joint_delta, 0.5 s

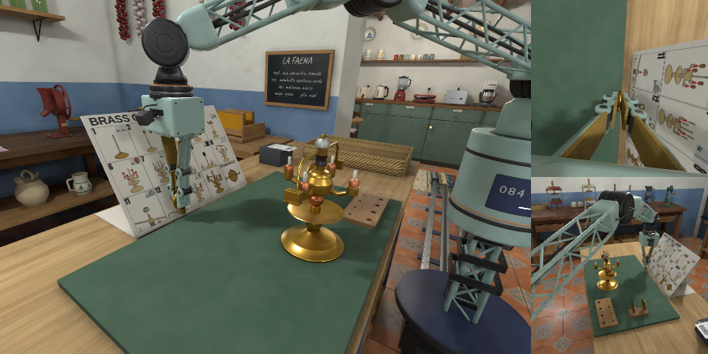R joints 44 71 44 0 66 -39, 804 -748 75, 0 0 -100, -9 -100 0, 7. Torso joints 162. Camera 1180 -260 355, -79 -50 -35, -55 84 3

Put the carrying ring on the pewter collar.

R477375695501431506493
